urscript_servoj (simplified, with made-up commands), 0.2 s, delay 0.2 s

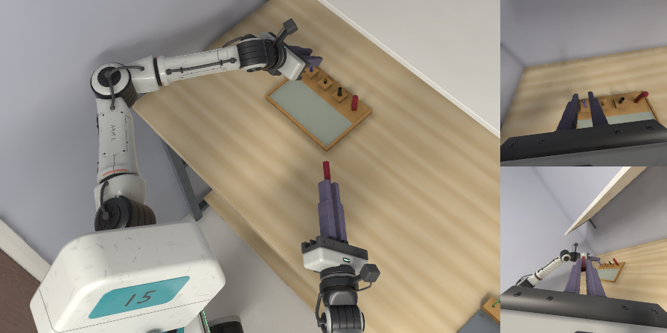R joints 119 18 -122 112 -59 -29 -144, 441 187 254, 25 97 0, 69 -17 -71, 12. L joints 115 86 -115 93 64 -53 42, 554 613 80, 63 30 -71, 43 -90 0, 23. Torso joints 213. Camera 229 -317 1404, 6 46 -89, 96 -28 -8
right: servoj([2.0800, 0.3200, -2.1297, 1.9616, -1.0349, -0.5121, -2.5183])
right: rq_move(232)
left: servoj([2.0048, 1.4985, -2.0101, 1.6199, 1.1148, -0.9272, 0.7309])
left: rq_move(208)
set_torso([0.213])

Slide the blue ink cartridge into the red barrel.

right: rq_move(255)
left: servoj([2.0051, 1.4987, -2.0102, 1.6203, 1.1138, -0.9279, 0.7309])
left: rq_move(254)
